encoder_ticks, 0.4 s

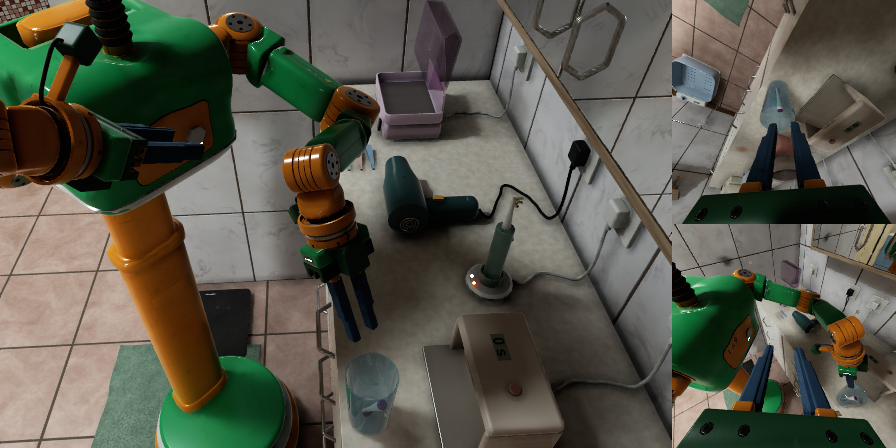R joints 147 55 -121 96 -7 82 -58, 274 -71 432, -23 79 -56, 97 19 -12, 30. L joints 73 11 -66 87 -130 95 -124, 468 16 182, 41 -6 -91, 15 99 0, 19. Torso joints 889. Camera 718 -309 779, -47 53 -71, 75 66 -1
3718,2673,673,3139,1969,2985,1391,30,2881,2176,1295,3034,570,3132,637,19,889

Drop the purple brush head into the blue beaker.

3718,2673,673,3138,1968,2985,1391,30,2882,2190,1299,3072,582,3157,653,44,889
